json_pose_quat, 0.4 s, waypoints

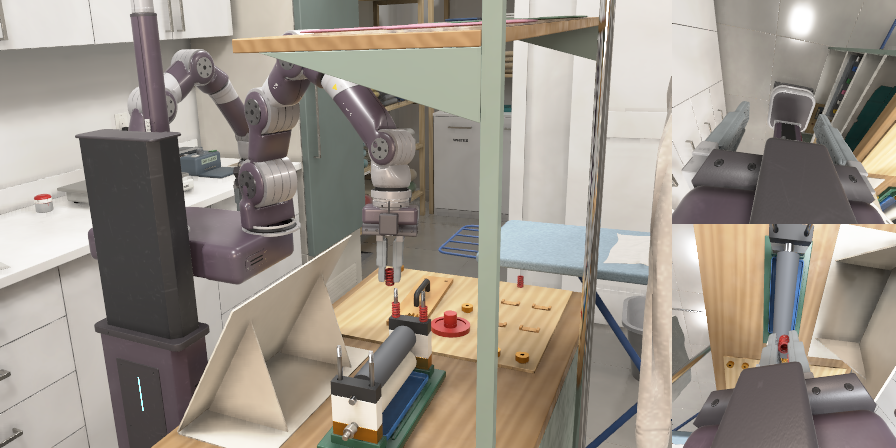R -95 -548 262, -14 -2 -99, -33 95 3, 16. L 443 134 178, 0 0 -100, 0 -100 0, 94. Base. Camera -1117 -1024 693, 83 47 -28, 48 -88 -5
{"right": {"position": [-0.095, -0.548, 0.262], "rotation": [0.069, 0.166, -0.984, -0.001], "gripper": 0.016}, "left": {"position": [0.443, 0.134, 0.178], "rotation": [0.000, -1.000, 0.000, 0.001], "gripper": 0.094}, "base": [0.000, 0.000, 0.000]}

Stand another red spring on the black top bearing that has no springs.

{"right": {"position": [-0.249, -0.586, 0.256], "rotation": [0.099, 0.038, -0.994, 0.012], "gripper": 0.000}}
